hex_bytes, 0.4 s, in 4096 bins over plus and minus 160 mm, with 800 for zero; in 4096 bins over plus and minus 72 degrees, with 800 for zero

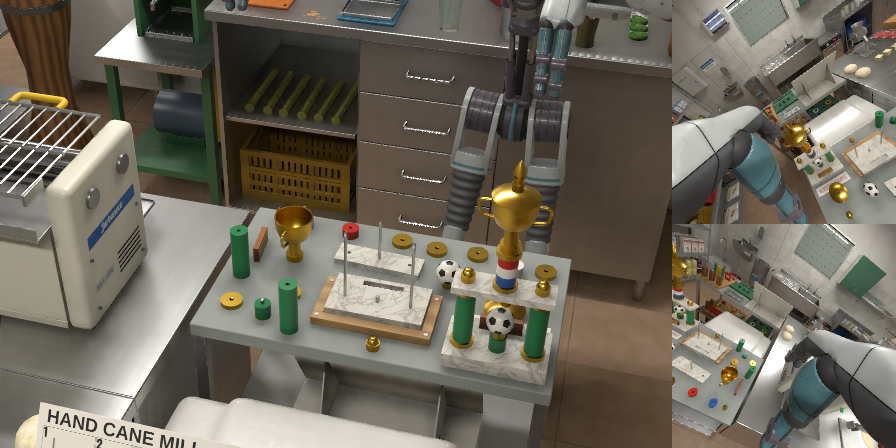R -160 759 1839, 0 100 0, -30 0 -95, 119, tips 21 -14 152, 30 130 154, 6 130 155. L 364 758 1501, 0 100 0, 31 0 95, 119, tips 22 14 152, 30 -130 154, 6 -130 154. Base. Camera 1273, 0 58 81, 100 0 0

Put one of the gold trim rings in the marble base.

8008008008008008000008008008008008008008008008008008008008008008000008008008008008008008008008009C7582826
